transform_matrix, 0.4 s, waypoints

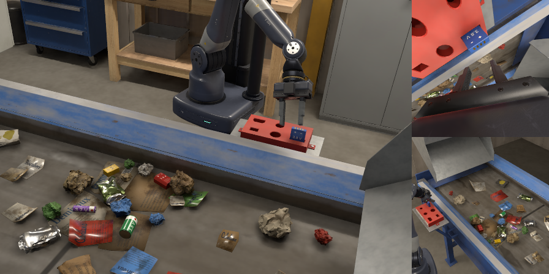R 297 470 201, 55 33 -76, -15 94 30, 47. Camera 1481 904 914, -71 -45 -54, -56 83 5
matrix: -0.819 -0.154 0.553 0.297 0.047 0.942 0.332 0.470 -0.572 0.298 -0.764 0.201; gripper: 0.047

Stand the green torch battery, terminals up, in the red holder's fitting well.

matrix: -0.787 0.292 0.543 0.404 0.554 0.723 0.413 0.421 -0.272 0.626 -0.731 0.202
